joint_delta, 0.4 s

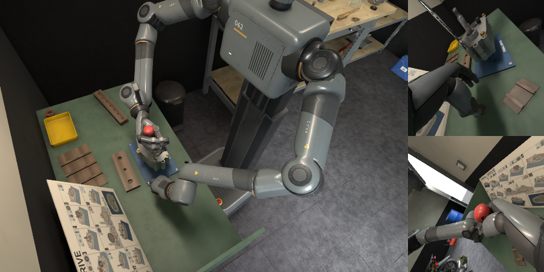R joints 34 57 -69 101 -8 29 157, 467 15 1135, -44 90 -2, 87 43 -25, 0, tips 16 62 114, 23 42 120, 6 46 121, -14 66 120. L joints 52 47 -86 91 87 -26 -33, 513 70 880, 0 0 -100, -22 97 0, 58, tips 16 -9 124, 27 -84 125, 6 -84 125, -13 -40 67. Torso joints 843. Base. Camera 698 392 1807, -42 -39 -82, -77 62 10

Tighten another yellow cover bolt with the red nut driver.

R444487541537516424477500t504504499i500498499m500499500r500498500 L500500501498504499495501t500500500i501500500m500500500r500500500 B500500500
